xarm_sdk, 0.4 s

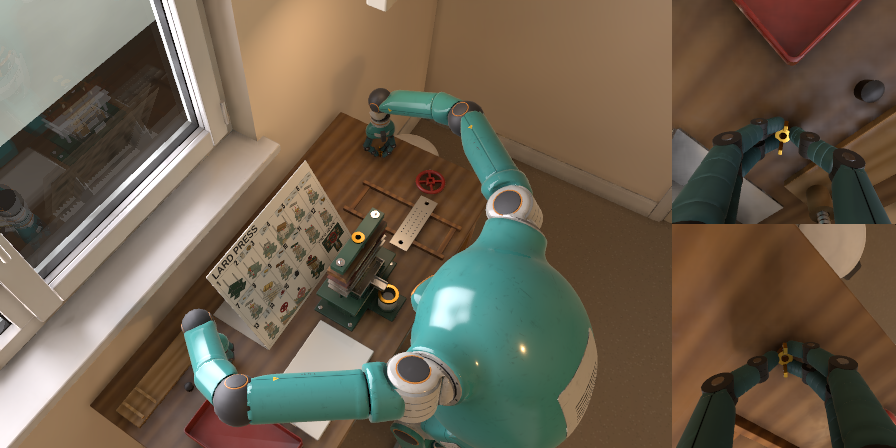R 571 -513 21, -3 -4 -100, -70 -71 5, 5, tips 0 -14 145, 12 9 146, -12 8 146. L 565 319 21, -1 -2 -100, 71 70 -2, 5, tips 0 13 145, 12 -7 146, -12 -10 147. Base. Camera -7 602 1511, 31 -45 -84, -84 -55 -1
right.set_servo_cartesian([570.8, -513.3, 20.9, 177.3, -0.1, -44.6])
right.set_gripper_position(34)
right.move_thumb(0.0, -13.5, 144.6)
right.move_index(11.5, 9.0, 146.2)
right.move_middle(-11.5, 8.4, 146.0)
left.set_servo_cartesian([565.2, 319.4, 21.4, -178.6, 0.3, 134.5])
left.set_gripper_position(33)
left.move_thumb(0.0, 13.3, 145.2)
left.move_index(11.5, -7.1, 146.2)
left.move_middle(-11.5, -10.2, 147.0)
base.move(0.0, 0.0, 0.0)

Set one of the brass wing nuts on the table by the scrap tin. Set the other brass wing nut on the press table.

right.set_servo_cartesian([571.0, -513.2, 12.3, 177.3, -0.2, -44.5])
right.set_gripper_position(0)
right.move_thumb(0.0, -9.1, 143.3)
right.move_index(11.5, 5.2, 145.3)
right.move_middle(-11.5, 4.6, 145.1)
left.set_servo_cartesian([565.4, 319.5, 13.1, -178.7, 0.4, 134.5])
left.set_gripper_position(0)
left.move_thumb(0.0, 10.2, 144.1)
left.move_index(11.5, -5.1, 145.2)
left.move_middle(-11.5, -6.2, 146.0)
base.move(-0.1, 0.1, 0.0)
